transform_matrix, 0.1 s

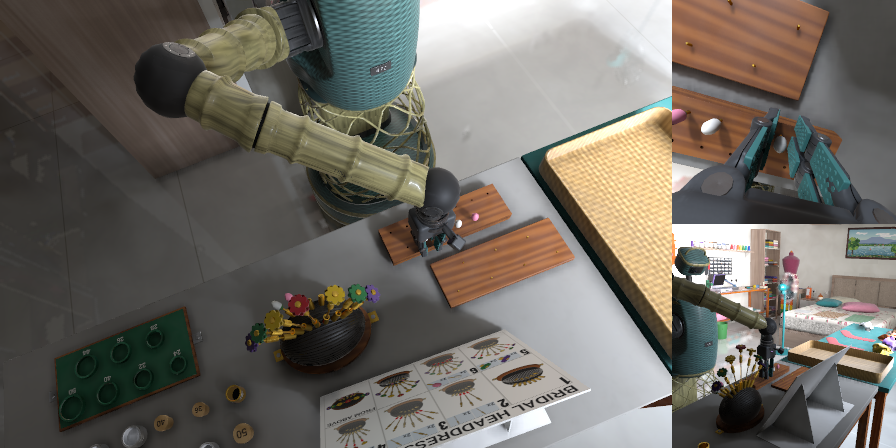R 702 -100 58, 0 0 -100, 0 -100 0, 23. Base. Camera 1040 -317 1001, -44 4 -90, 35 93 -13
matrix: 1.000 0.000 -0.004 0.702 0.000 -1.000 -0.004 -0.100 -0.004 0.004 -1.000 0.058; gripper: 0.023
base: 0.000 0.000 0.000

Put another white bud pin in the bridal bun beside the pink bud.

matrix: 1.000 -0.001 -0.002 0.702 -0.001 -1.000 -0.004 -0.100 -0.002 0.004 -1.000 0.058; gripper: 0.000
